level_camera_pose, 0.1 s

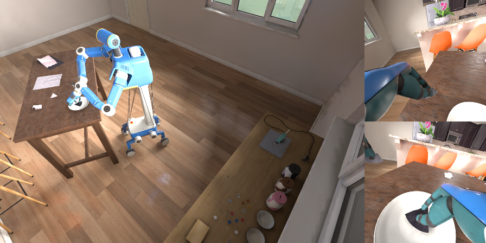R -1064 1319 1414, 14 88 -46, -96 0 -29, 7, tips 15 31 125, 15 62 125, 6 43 74. L -1025 1212 1262, -44 88 19, 39 0 92, 0, tips 16 -40 126, 16 -54 126, 6 -44 67. Base. Camera 1362, 0 76 65, 100 0 0
R234830603514588454404500471007t500500500i500500500m500500500 L244803565456588519539500592000t500500500i500500500m500500500 B500500500

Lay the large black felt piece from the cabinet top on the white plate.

R234830604514588454404500471007t500501500i499501500m500501500 L244803565456588519540500592000t499492497i501509497m500500499
